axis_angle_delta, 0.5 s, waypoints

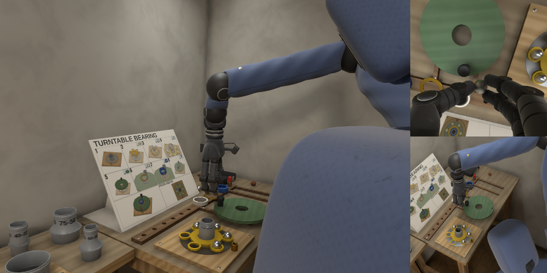R 702 16 102, 3 -3 -100, -76 65 -4, 13, tips 0 -18 176, 15 18 178, -15 18 178. Base. Camera -158 345 417, 94 -32 -15, -32 -95 4

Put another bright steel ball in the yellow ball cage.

position: -10.8 9.6 0.0; rotation: 0.52 0.70 -0.48 2.2; gripper: 0.0; thumb: 0.0 0.8 -0.3; index: 0.0 -0.7 -0.3; middle: 0.0 -0.8 -0.3
base: 0.0 0.0 0.0
